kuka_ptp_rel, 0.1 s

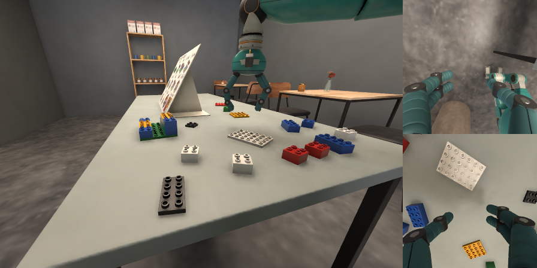R joints 91 85 -52 100 92 -93 -15, 532 -346 72, 1 -1 -100, 60 80 0, 60, tips 0 -39 145, 12 38 147, -12 38 147. L joints 136 125 -83 131 -66 101 -52, 330 391 195, 0 0 -100, 0 -100 0, 60, tips 0 39 145, 12 -38 147, -12 -38 147. Torso joints 308. Base. Camera 171 -39 150, 85 -39 -35, -42 -91 0

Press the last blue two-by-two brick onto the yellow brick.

R: PTP_REL {A1 -2.69, A2 3.46, A3 0.53, A4 -0.46, A5 1.61, A6 1.84, A7 -0.15}
R: GRIP(59.9)
